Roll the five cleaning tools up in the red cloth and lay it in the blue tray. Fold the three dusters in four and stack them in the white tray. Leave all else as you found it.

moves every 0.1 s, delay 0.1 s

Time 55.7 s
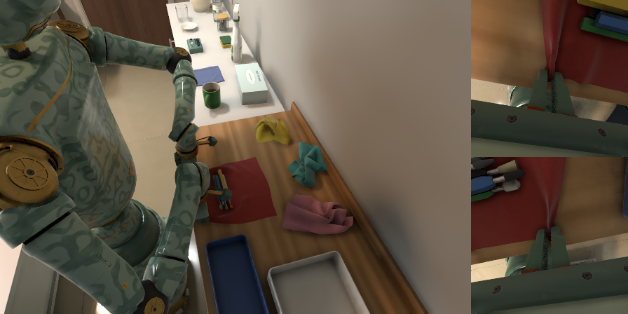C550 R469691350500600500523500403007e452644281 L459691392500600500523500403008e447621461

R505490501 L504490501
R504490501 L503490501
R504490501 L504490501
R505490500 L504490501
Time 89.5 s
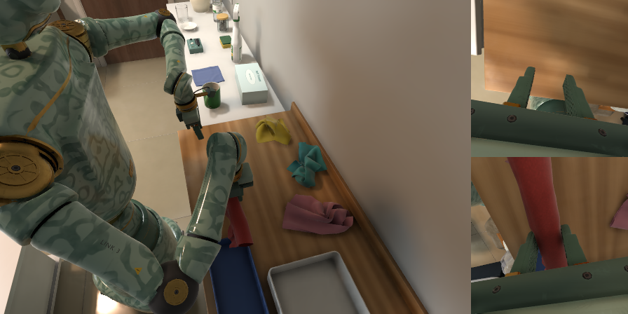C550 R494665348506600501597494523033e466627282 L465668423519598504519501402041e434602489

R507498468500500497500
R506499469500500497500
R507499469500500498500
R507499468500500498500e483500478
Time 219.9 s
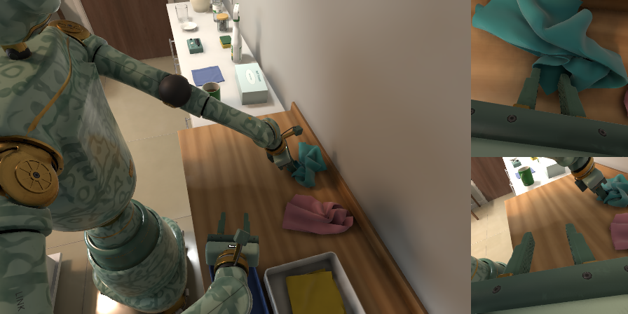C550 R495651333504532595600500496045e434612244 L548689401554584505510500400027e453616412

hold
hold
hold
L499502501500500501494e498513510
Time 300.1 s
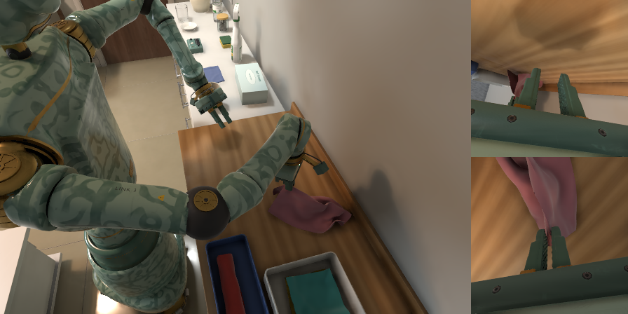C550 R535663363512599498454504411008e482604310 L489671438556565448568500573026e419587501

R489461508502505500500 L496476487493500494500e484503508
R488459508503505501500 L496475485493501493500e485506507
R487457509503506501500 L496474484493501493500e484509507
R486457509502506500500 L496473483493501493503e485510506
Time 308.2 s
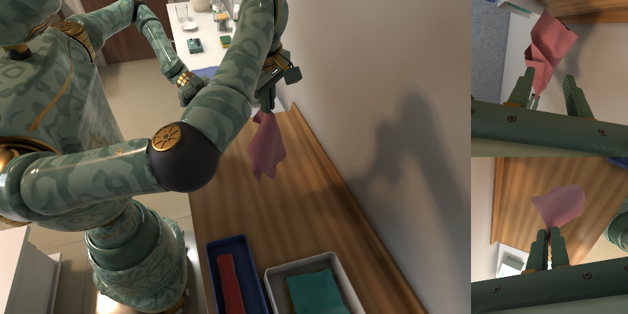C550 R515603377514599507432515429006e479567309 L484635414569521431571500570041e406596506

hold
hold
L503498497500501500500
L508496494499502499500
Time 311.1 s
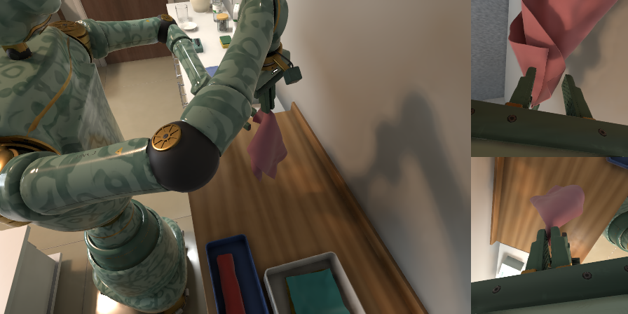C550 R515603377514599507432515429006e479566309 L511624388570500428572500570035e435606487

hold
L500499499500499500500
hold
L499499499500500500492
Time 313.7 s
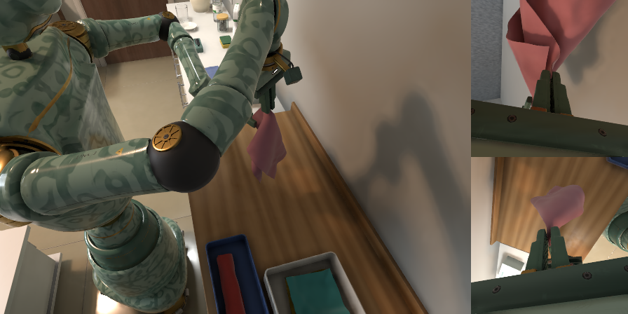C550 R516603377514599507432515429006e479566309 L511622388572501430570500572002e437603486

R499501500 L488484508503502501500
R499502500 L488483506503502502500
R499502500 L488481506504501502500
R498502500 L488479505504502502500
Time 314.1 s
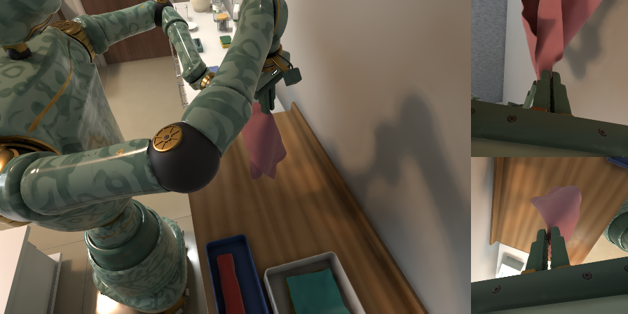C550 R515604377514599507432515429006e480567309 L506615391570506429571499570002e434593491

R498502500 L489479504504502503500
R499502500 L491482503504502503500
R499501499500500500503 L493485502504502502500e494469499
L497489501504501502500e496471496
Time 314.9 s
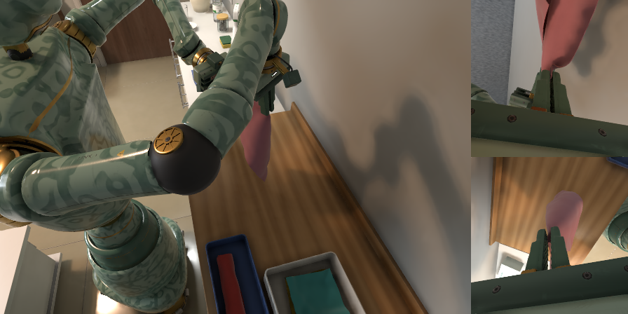C550 R515605377513599507431515429009e480567309 L501603393566519427575496566002e429569491

R501499496501500500500 L499496500503501502500
R502500491504502502500 L500497501504501503500
R502501485508504505500 L499498502506502503500
R502502482510504506500 L498497502506503503500
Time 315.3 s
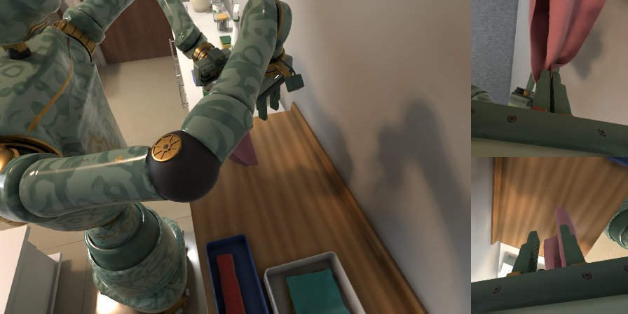C550 R516605374511599511430516431030e480568306 L501602394563525427576495564002e428563489

R501502482511504506500 L498497502506503504500
R501503481510505507503 L498497503507503504500
R501505480510505507500 L498497504508503505500
R500507478511505507500 L497496504509504505500
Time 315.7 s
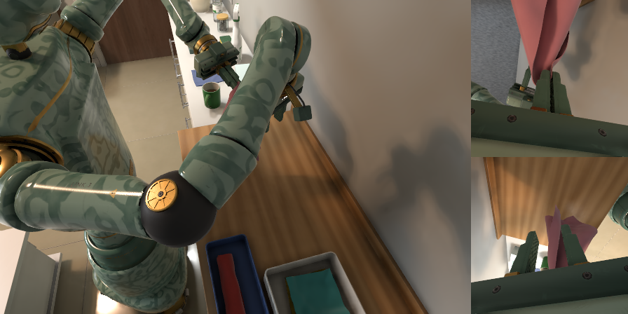C550 R517606366503596526423519439033e479573294 L500601395558536427580493560002e425555487

R500508477512505507500 L497496504510504506500e494482491
R499510476512505507500 L497496504511504506500e496486492
R498513477513506508500 L498497506511504506500e498490493
R498515478513506508503 L497496505511505507500e500493494
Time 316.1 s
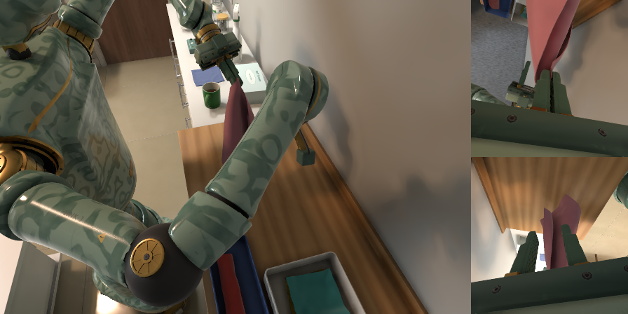C550 R517610356496590544417521449033e475581281 L499599397550551430584491554002e423548483

R497516478513506508500 L496495505512506508500e502495494
R495518480513506508500 L497495506513506508500e503494492
R493520483513505508500 L497495505513506507500e505495491
R493521486513505508500 L496495505513505507500e506494489
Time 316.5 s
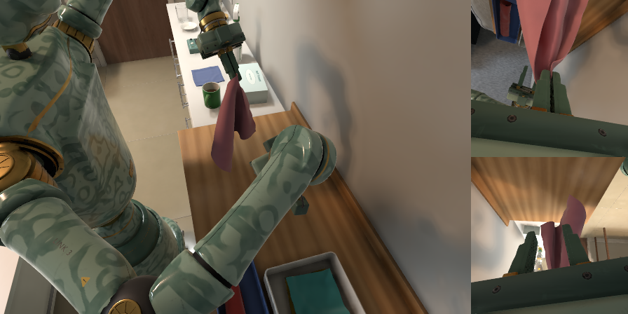C550 R515618347491578562410520461036e468591268 L498598399537569438589492545002e423545480

R492522488513506508500 L496495506512505508500e507494488
R492522491513506508503 L496495505512506507500e508495486
R491521493513506508500 L497496505512505507500e509497487
R491521495512506508500 L498496505511504506500e508496486
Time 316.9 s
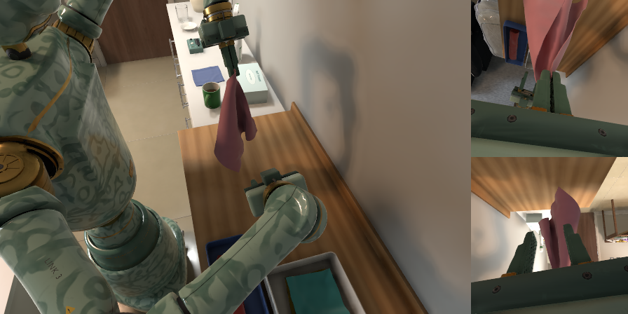C550 R512628342489563577405516473039e460599259 L496596401525583449593494536002e426543475

R491520498512505507500 L497497504509504506500e507494485
R491519499512505507500 L497497504509504506500e507497487
R492518500511505507500 L498496504508504505500e508501491
R492517501510504506500e489517496 L498498503507504504500e510505494
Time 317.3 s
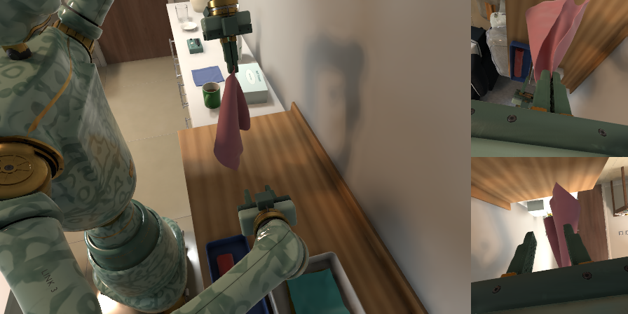C550 R508637341489547588402509483039e454606254 L495594403514591461595498530002e430541469

R492515501510504506503e489519497 L498498503507503504500e510506495
R492514502510504506500e489520498 L498498503506502504500e509506495
R494512502509504506500e489522500 L498498502505502503500e508505496
R496507501506503504500e492516501 L499499501503502501500
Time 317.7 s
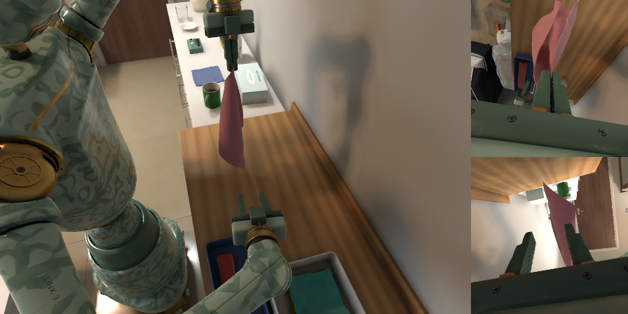C550 R505643342491532594400502490042e449614253 L494594405507595469597501526002e434544467

hold
hold
hold
L499499500
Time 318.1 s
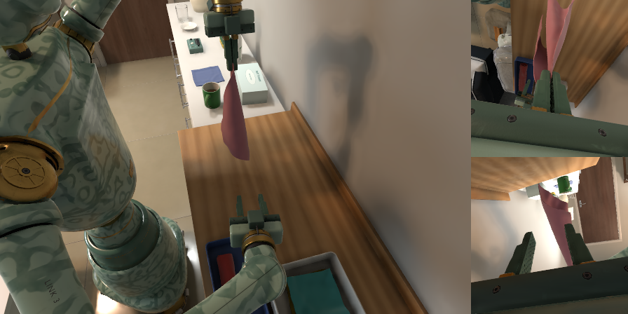C550 R505645342493528596400500492042e447618253 L494593405507595471597501524002e435544466

hold
hold
hold
hold
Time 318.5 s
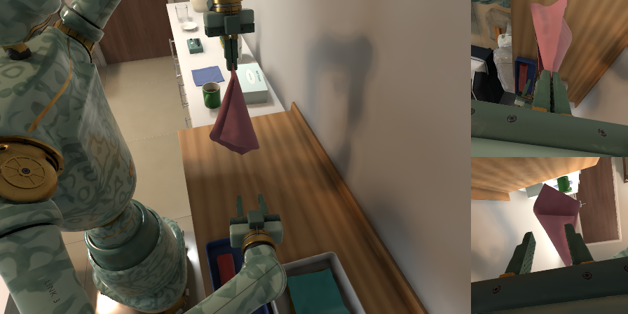C550 R505645342492528596400500492042e447618253 L494593405507595471597501524002e435544466

hold
hold
hold
hold
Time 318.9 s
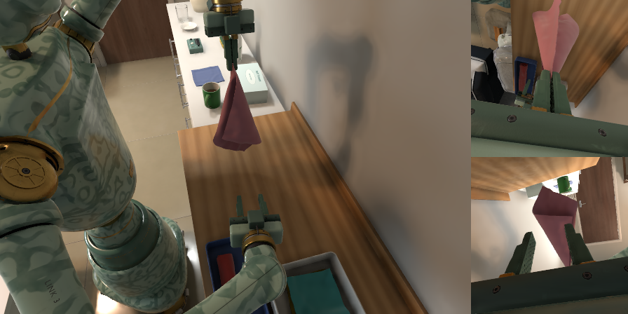C550 R505645342492528596400500492042e447618253 L494593405507595471597501524002e435544466

hold
hold
hold
hold
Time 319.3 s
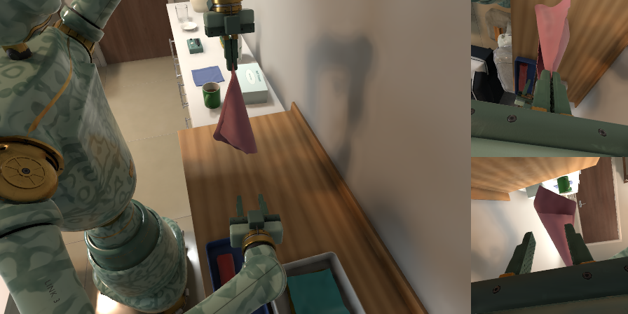C550 R505645342492528596400500492042e447618253 L494593405507595471597501524002e435544466

hold
hold
hold
hold
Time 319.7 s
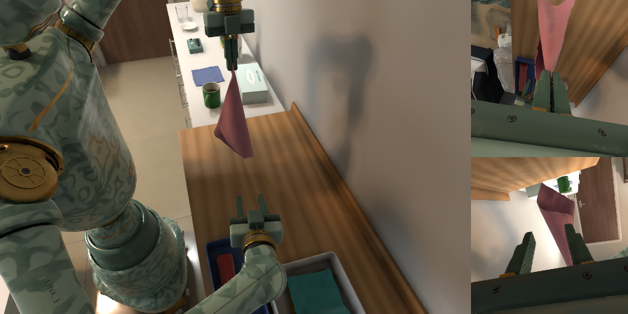C550 R505645342492528596400500492042e447618253 L494593405507595471597501524002e435544466

hold
hold
hold
hold
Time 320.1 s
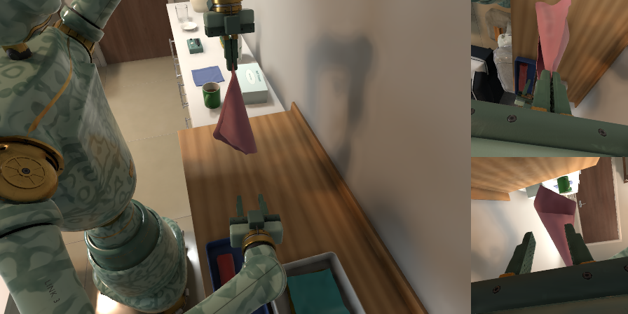C550 R505645342492528596400500492042e447618253 L494593405507595471597501524002e435544466

hold
hold
hold
hold
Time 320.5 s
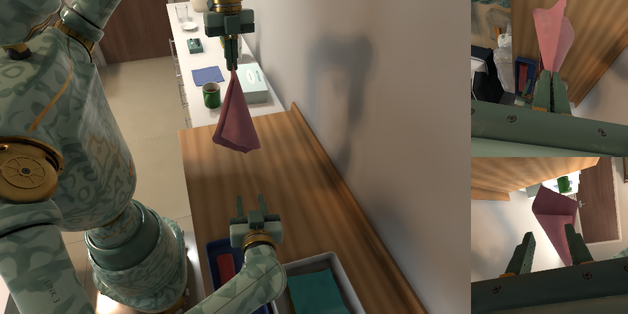C550 R505645342492528596400500492042e447618253 L494593405507595471597501524002e435544466

hold
hold
hold
hold
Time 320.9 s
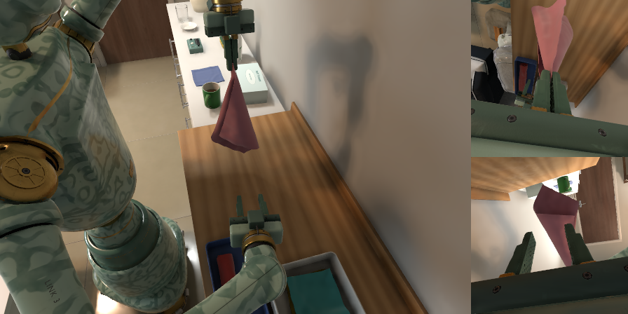C550 R505645342492528596400500492042e447618253 L494593405507595471597501524002e435544466

hold
hold
hold
hold
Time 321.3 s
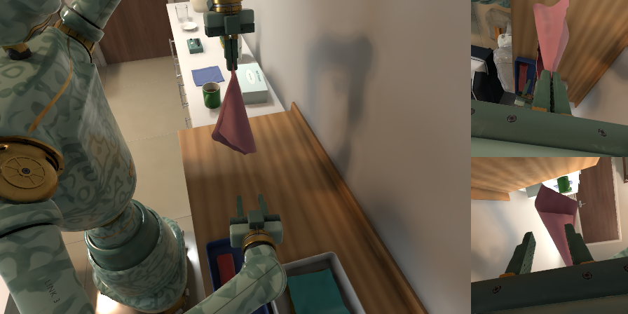C550 R505645342492528596400500492042e447618253 L494593405507595471597501524002e435544466

hold
hold
hold
hold
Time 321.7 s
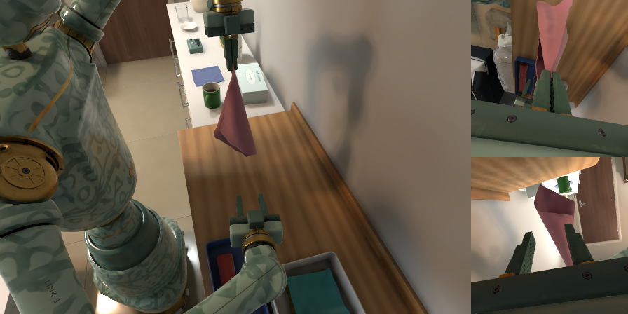C550 R505645342492528596400500492042e447618253 L494593405507595471597501524002e435544466

hold
hold
hold
hold
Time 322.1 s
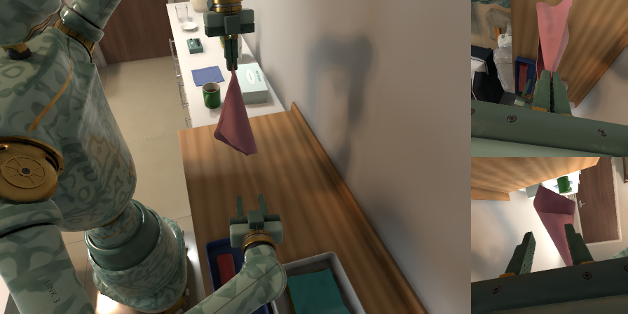C550 R505645342492528596400500492042e447618253 L494593405507595471597501524002e435544466

hold
hold
hold
hold
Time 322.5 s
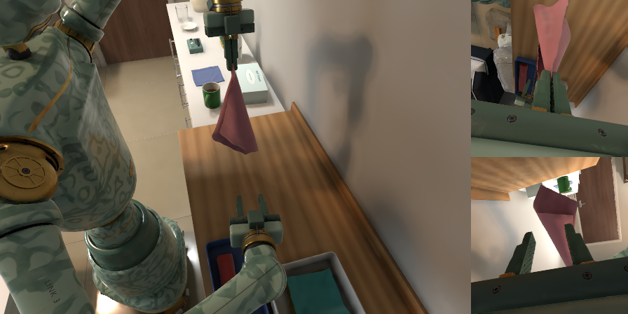C550 R505645342492528596400500492042e447618253 L494593405507595471597501524002e435544466

hold
hold
hold
hold
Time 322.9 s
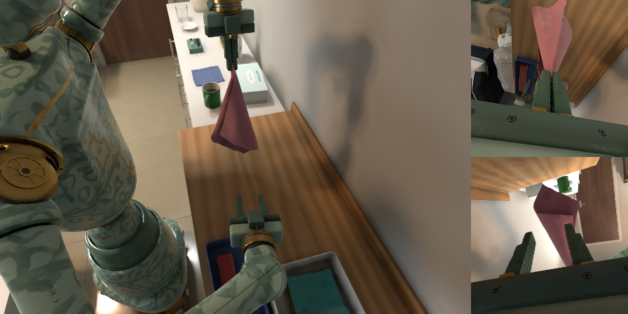C550 R505645342492528596400500492042e447618253 L494593405507595471597501524002e435544466

hold
hold
hold
hold
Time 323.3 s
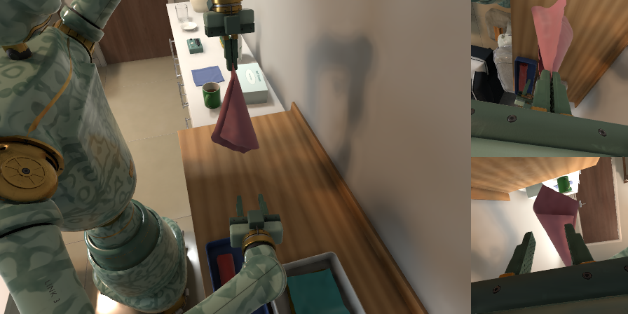C550 R505645342492528596400500492042e447618253 L494593405507595471597501524002e435544466

hold
hold
hold
hold
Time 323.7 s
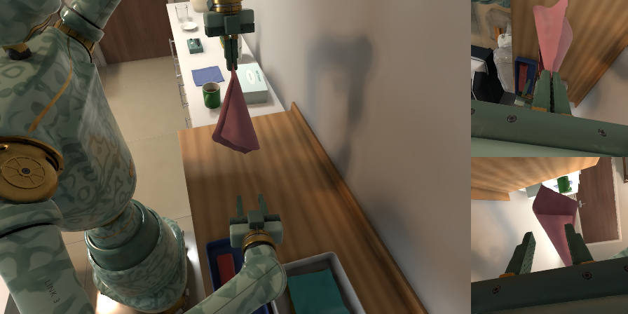C550 R505645342492528596400500492042e447618253 L494593405507595471597501524002e435544466

hold
hold
hold
hold
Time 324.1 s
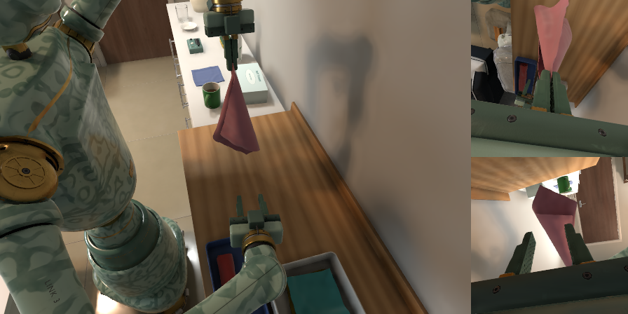C550 R505645342492528596400500492042e447618253 L494593405507595471597501524002e435544466

hold
hold
hold
hold
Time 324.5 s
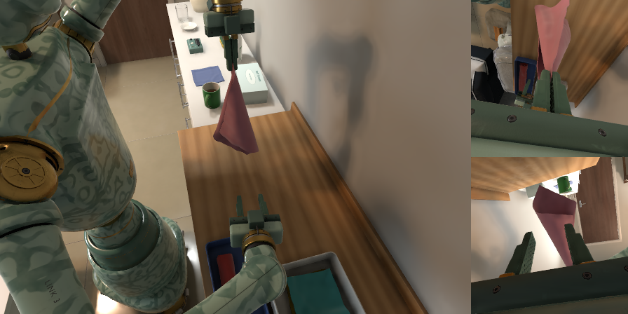C550 R505645342492528596400500492042e447618253 L494593405507595471597501524002e435544466

hold
hold
hold
hold
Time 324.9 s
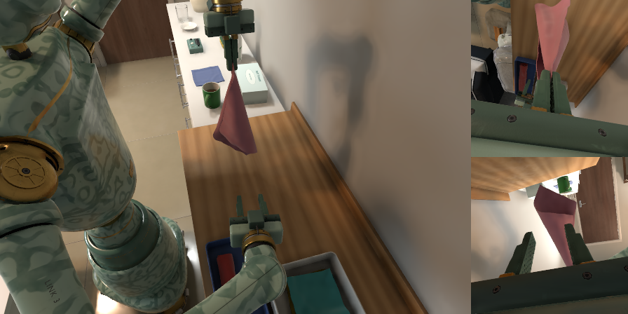C550 R505645342492528596400500492042e447618253 L494593405507595471597501524002e435544466

hold
hold
hold
hold
L499500500501501501500
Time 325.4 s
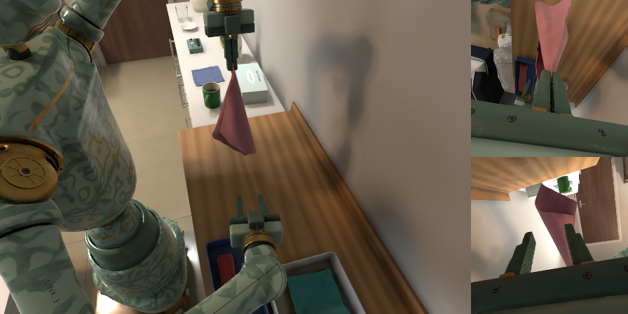C550 R505645342492528596400500492042e447618253 L494593405507595471597501524002e435544466

L499499500501502501500
L500499500501504499500
L500499500500506498500
L500500500500508498500
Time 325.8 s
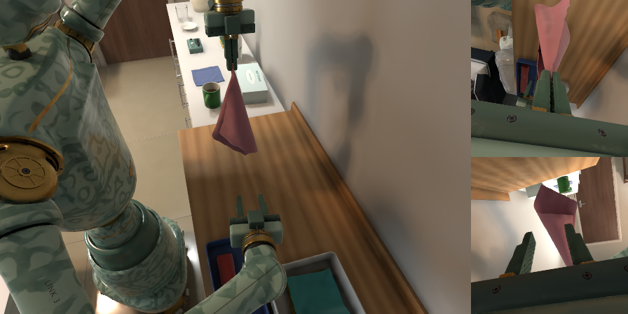C550 R505645342492528596400500492042e447618253 L494593405506596472598501521002e435544466

L500500500501510497500
L500500500501513496500
L500499500501514496500
L500499500501516496500
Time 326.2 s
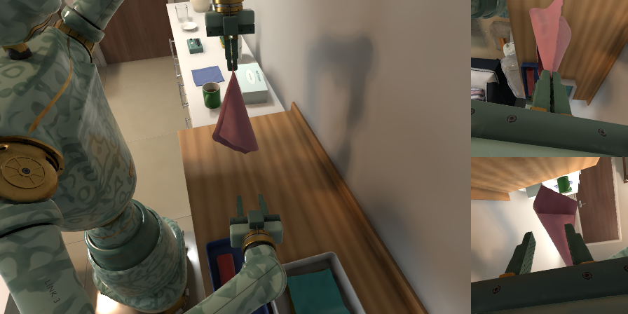C550 R505645342492528596400500492042e447618253 L495593405505596472600496506002e436546466

L500500501502517495500
L501500500502517495500
L500499500501517495500
L500499500501517496500
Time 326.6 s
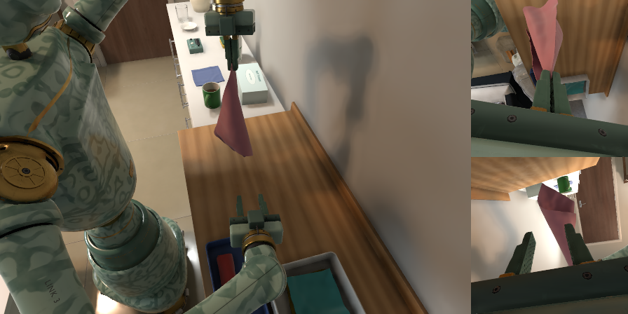C550 R505645342492528596400500492042e447618253 L495593405506596473597489481002e438548467

L500500501501517496500
L501500500501517495500
L500500500502517495500
L500499500502517496500
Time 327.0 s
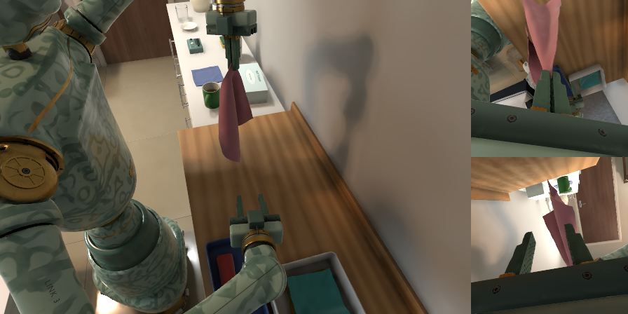C550 R505645342492528596400500492042e447618253 L495593405505596473588483456002e439551468

L500499500501517496500
L501500500501517495500
L500500501501517495500
L500500500501517496500
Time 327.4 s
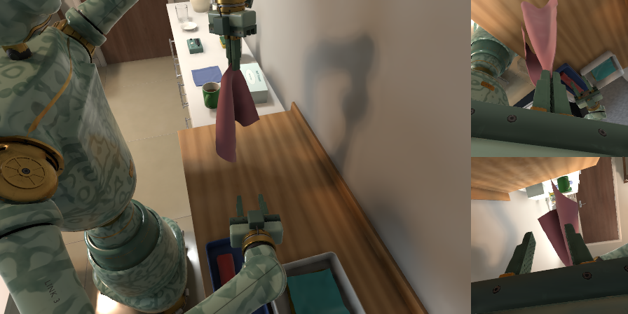C550 R505645342492528596400500492042e447618253 L496593405505597474572478434002e441554468

L500499500502517496500
L500499500502517496500
L500500500501517496500
L500500500501517495500
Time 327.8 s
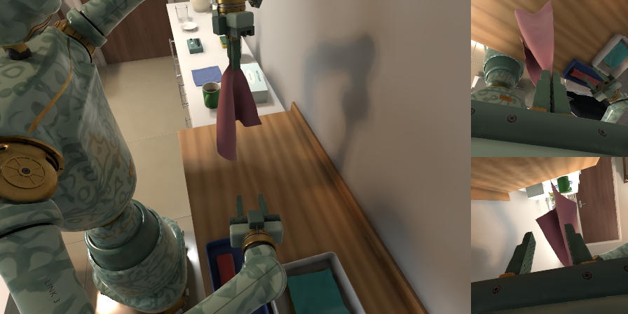C550 R505645342492528596400500492042e447618253 L496593405505597475551476417002e442556468

L500500500501517496500
L500499500501517496500
L501499500501517496500
L500500500502518496500
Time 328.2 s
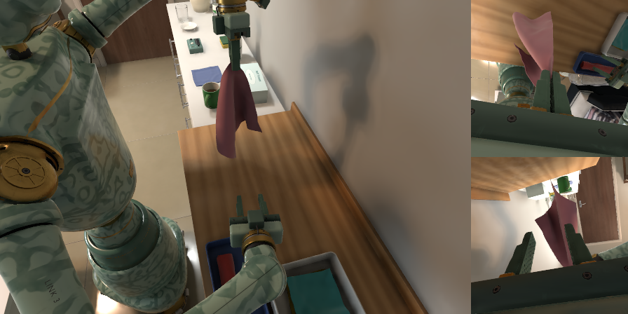C550 R505645342492528596400500492042e447618253 L496593405505597476522475406002e444560468

L500500500502518496500
L500500500501517496500
L500500500501517496500
L500499500501517496500
